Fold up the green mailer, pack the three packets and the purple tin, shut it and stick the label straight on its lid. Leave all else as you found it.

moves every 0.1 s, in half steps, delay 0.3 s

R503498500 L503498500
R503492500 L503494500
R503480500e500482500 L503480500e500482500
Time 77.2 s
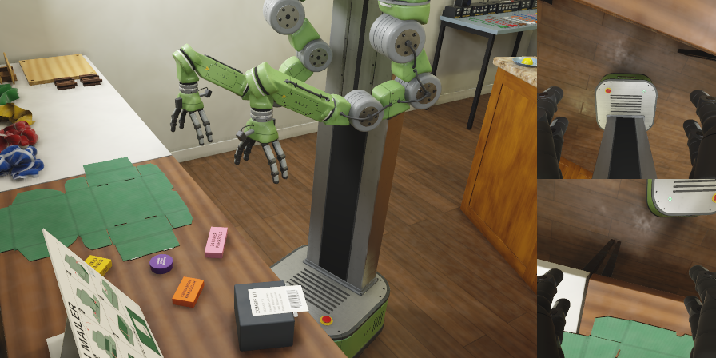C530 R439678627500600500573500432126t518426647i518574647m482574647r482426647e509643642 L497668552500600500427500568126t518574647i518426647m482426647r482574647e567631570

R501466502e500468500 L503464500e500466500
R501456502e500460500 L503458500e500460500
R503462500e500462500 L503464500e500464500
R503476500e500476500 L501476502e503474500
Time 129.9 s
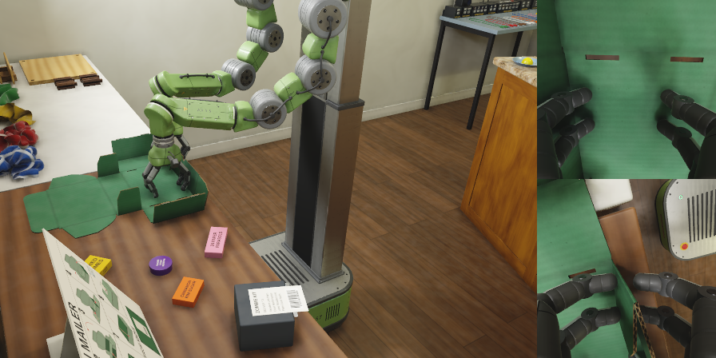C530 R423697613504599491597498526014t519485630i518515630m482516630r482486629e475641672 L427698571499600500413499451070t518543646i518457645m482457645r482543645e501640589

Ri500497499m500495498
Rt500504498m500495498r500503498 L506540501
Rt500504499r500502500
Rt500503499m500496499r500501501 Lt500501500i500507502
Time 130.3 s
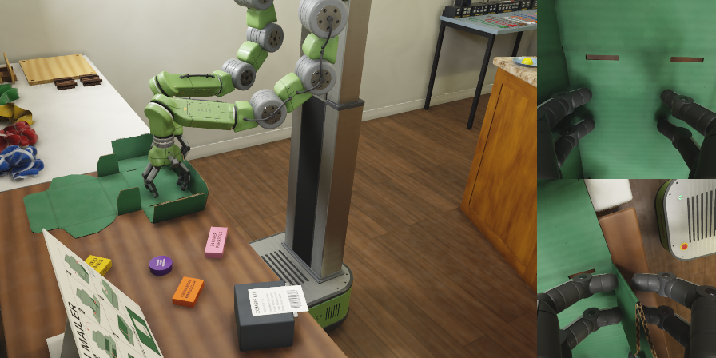C530 R423697613505599491597498526011t519485630i518512629m482515630r482489628e475641672 L427698571499600500413500451070t518543646i518457645m482457645r482543645e501639589

Ri500501500m500497499r500499501 Lt500501499
Rt500502499i500502501m500498499r500498501
Rr500497501 Lm500505501
Rt500501499i500502501 Lr500506502
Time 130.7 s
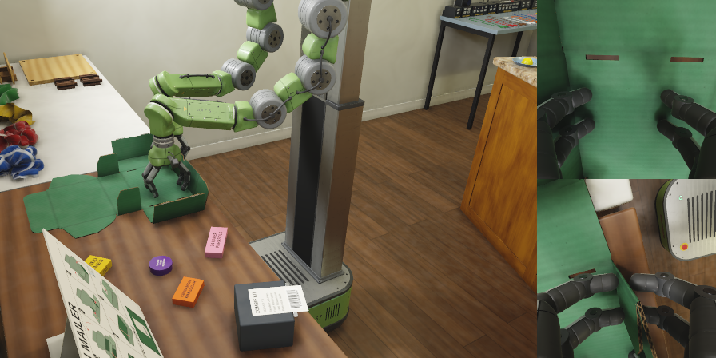C530 R423697613504599491597498526010t519486630i518511628m482515631r482490628e475641672 L427698571500600500413500451070t518543645i518457645m482457645r482543645e501639589

Rt500501500i500502501m500498500r500498502
Rr500498502 Lt500499501i500508502
Rm500498499r500499501
hold
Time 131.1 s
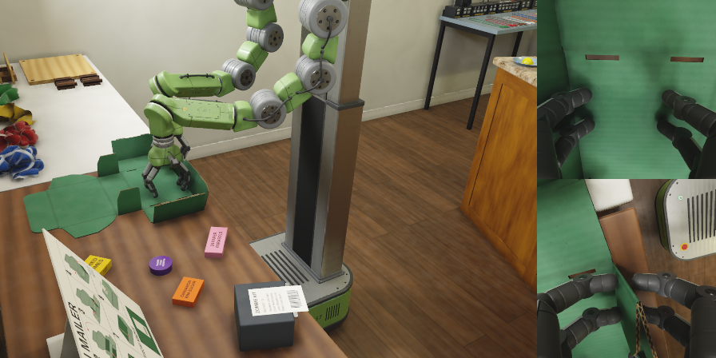C530 R423697613504599491597498526012t519485630i518513629m482516631r482487629e475641672 L427698571500600500413500451071t518544645i518457645m482457645r482543645e501639589

hold
R494502499 L506518501t500503501i500505504m500502503r500510503
R490498500t500501500m500499500 L506494501t500504501i500503504m500500503r500512503
R488494504t500499500m500501500r500499500 L503468500i500500503m500497502r500511502
R487488507 L499444498t500496496i500502496m500502496r500499500
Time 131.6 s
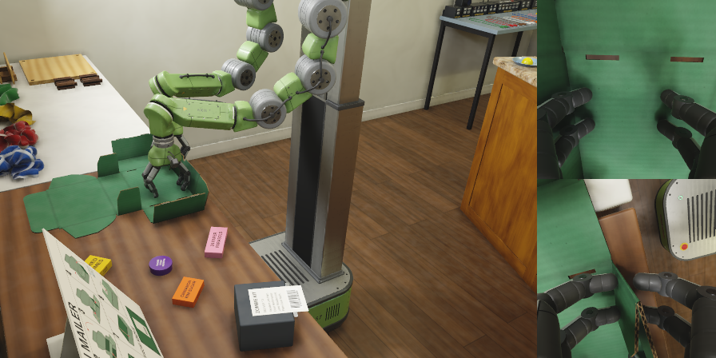C530 R423697614505599491597498526013t519485630i518514630m482516631r482486630e475641672 L427698572500600501413500451069t518543646i518457645m482458645r482544645e501639589

R490480510t500498500i500502500r500499500 L502434496498498501500t500491491i500506487m500508488r500494499
R491470514t500499500i500501500 L509438491500494500500t500488487i500508483m500510484r500493499
R491444511t500497500i500504500m500503500r500497500 L532446489500490500500t500488488i500507487m500509487r500491494
R488422504500498500500i500503500m500502499 L559456492500488500500t500492493i500501494m500502494r500489490
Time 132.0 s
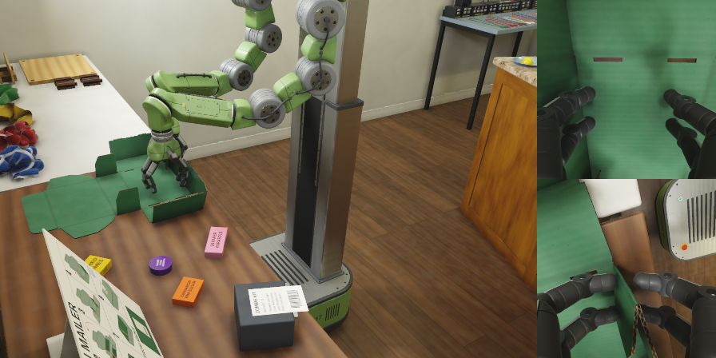C530 R420696614505599491597497525014t519484630i518514630m482518631r482484631e474640672 L426690571500600500413500451065t518543644i518462646m482460645r482551648e501637589

R485428476504488502500t500492500i500508500m500508499r500491499 L582476500502488499500i500502498m500503498r500488485
R480448445509478506500t500488501i500513501m500513499r500485499 L595494505502488499500i500502499r500489488
R477464423510472507500t500485504i500517505m500520504r500478503 L599504508502486499500t500500504i500505499m500504499r500499502
R476482419510470507500t500486509i500516511m500518511r500484511 L599506508502486499500t500500505i500513496m500513496r500491502
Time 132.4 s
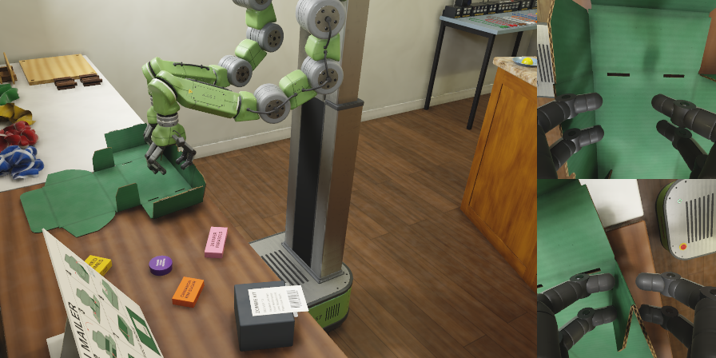C530 R417683616505599491596498527020t519481630i518518630m482521631r482481631e471635669 L435679569499600500417499444044t518529631i518469631m482469631r482538640e511635590

R477518438506478505500t500488513i500511512m500509512r500492513 L599506508503486498500t500506502i500501500m500501500r500500497
R482554458504486505500i500508509m500504509r500496510 L599508510502486496500t500499496i500497501m500497501
R493580483 L591524511500488497500r500502496
R502588499t500499501i500502502m500500502 L576544507502490499500t500499498i500501500m500501500r500495498
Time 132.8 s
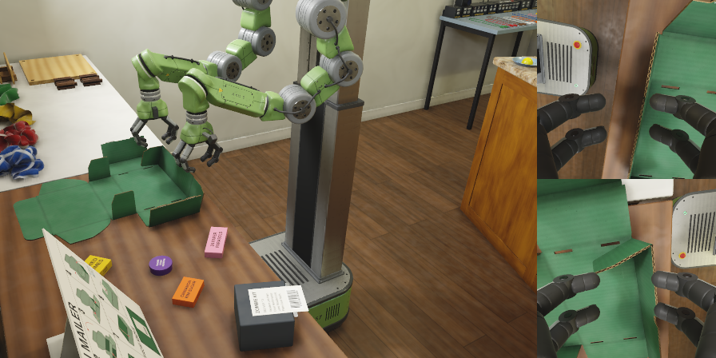C530 R412677600501600499589499546058t519463638i518537639m482542639r482459638e462630655 L456679571498600501423499436035t518529635i518478629m482478629r482529636e530636595

R511580509 L545568497t500499499i500499500m500499500r500498500
R515566511m500499500 L511580487
R510552507i500501500 L482562471499500498500
R504538505t500499500 L465532461
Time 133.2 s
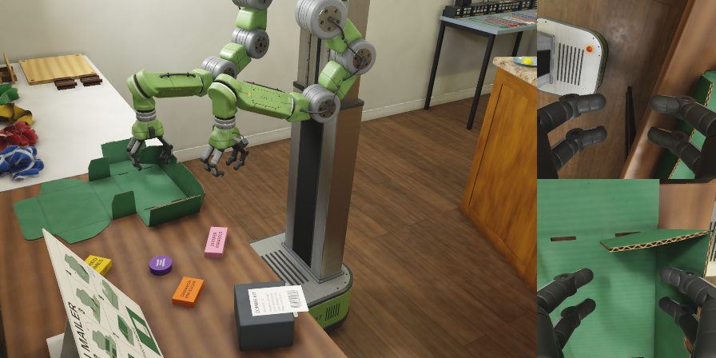C530 R411694596501600501587499549068t519458645i518542645m482544645r482457645e462636654 L474686572499600502429500430039t518529631i518474630m482474630r482527630e544640601

R505538506 L458512462
L455506466
R507538507i500498501 L453502469
R507538507i500498502m500498502 L454500477
